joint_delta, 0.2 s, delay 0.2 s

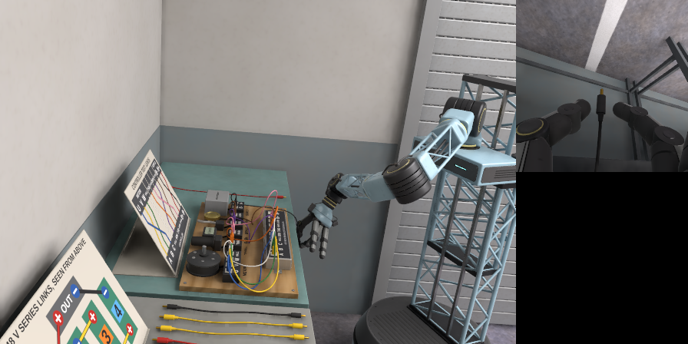R joints -33 104 -53 125 -21 -81 -21, 585 -189 715, 58 0 -82, 0 100 0, 30, tips 0 -28 176, 30 124 158, 0 25 178, -30 125 157. Torso joints 626. Base. Camera 1511 1387 1612, -39 -86 -32, -92 38 8

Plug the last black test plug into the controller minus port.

R500499499501499500500486t500508500i500500500m500492500r500500500 B500500500
